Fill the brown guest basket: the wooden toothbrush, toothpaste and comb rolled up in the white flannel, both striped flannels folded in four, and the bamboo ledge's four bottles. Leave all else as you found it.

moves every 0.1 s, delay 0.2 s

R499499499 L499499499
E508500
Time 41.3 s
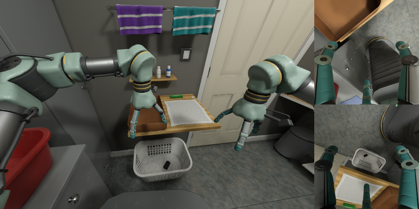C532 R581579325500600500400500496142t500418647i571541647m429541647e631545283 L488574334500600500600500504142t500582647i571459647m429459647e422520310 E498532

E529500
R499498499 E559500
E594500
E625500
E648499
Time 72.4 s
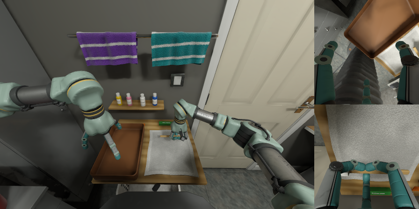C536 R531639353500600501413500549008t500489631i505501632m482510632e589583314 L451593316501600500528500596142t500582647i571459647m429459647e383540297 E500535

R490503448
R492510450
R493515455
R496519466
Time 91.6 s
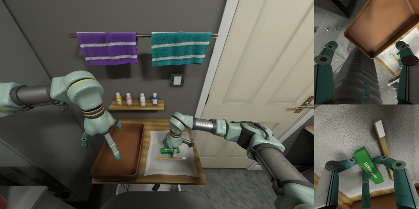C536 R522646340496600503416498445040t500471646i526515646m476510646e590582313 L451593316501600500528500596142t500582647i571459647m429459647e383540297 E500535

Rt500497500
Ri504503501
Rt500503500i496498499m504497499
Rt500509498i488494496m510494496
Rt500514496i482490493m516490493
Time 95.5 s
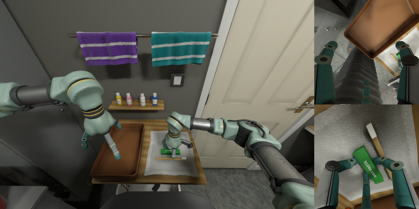C536 R522645338500600500413500451039t500471646i523513647m475514646e588581315 L451593316501600500528500596142t500582647i571459647m429459647e383540297 E500535

hold
R500498499t500496501i504502501m497503501
R500498500t500489501i511506501m490506501
R500498501t500484500i515509500m486508500
R501498503i513508500m488507500
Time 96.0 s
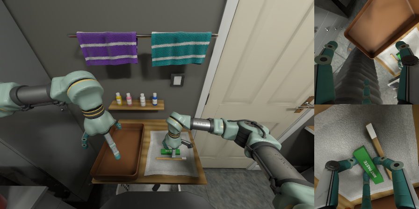C536 R522646338500600500413500451041t500471646i523513647m475514646e588582315 L451593316501600500528500596142t500582647i571459647m429459647e383540297 E500535

R501498503
R501498504m497502500
R500499503
R500499503
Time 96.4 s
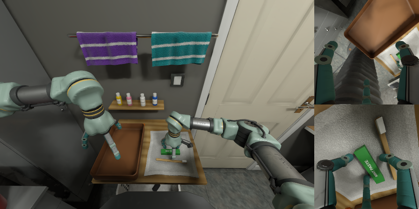C536 R522645339500600500413500451072t500455646i538522647m461522647e588581315 L451593316501600500528500596142t500582647i571459647m429459647e383540297 E500535

R500499503
hold
hold
R501499500
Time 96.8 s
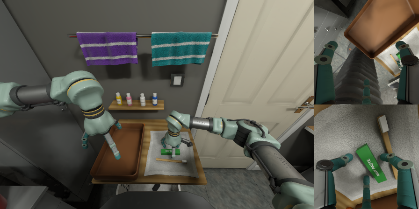C536 R522645340500600500413500451074t500455646i539523647m461522647e587581315 L451593316501600500528500596142t500582647i571459647m429459647e383540297 E500535

hold
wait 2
R501488499
R500477499500500501500
R500466500502501505500
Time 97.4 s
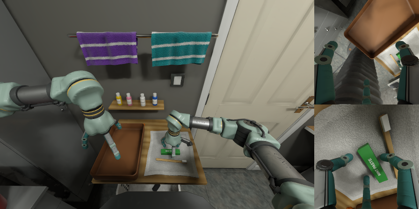C536 R522646341500600500413500451074t500455646i539523647m461522647e587581315 L451593316501600500528500596142t500582647i571459647m429459647e383540297 E500535

R500463502503501511500
R499465506505501516500
R497468510506501520500
R494472515506501522500
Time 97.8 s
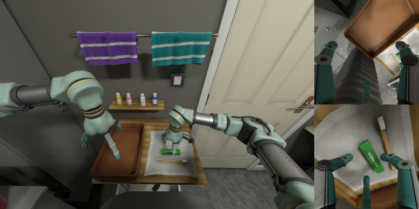C536 R522637341495600502412496452074t500455646i539523647m461522647e590577315 L451593316501600500528500596142t500582647i571459647m429459647e384540297 E500535

R492475519506501523500
R490478522507501524500
R489481523507502524500
R488484523507502524500
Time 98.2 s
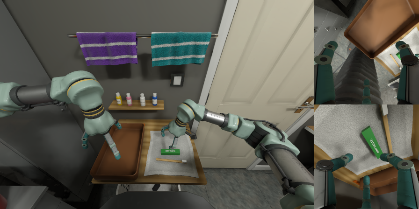C536 R519628346473596508415480452074t500455646i539523647m461523647e597580311 L451593316501600500528500596142t500582647i571459647m429459647e383540297 E500535

R488487523507502524500
R488489521506501524500
R487490520506501524500
R487491519505501524500
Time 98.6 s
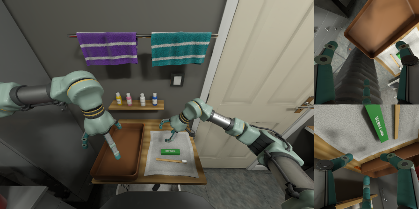C536 R515624353453587514420464452074t500455646i539523647m461523647e601586306 L451593316501600500528500596142t500582647i571459647m429459647e383540297 E500535

R485492518505501524500
R484494518505501525500
R483495518505501524500
R483496517504501523500
